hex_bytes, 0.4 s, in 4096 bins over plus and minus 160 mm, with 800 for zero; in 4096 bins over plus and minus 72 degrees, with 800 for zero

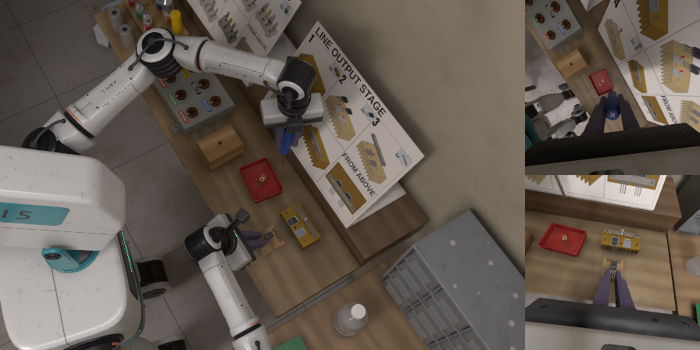R 48 1365 434, 49 82 29, 52 0 -86, 12. L 105 1171 615, 0 100 0, 99 0 17, 27. Base. Camera 1415, 4 91 41, 100 -4 0

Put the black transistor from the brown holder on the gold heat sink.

A498EA84B800800800EE7800800800800800800FFC800800800
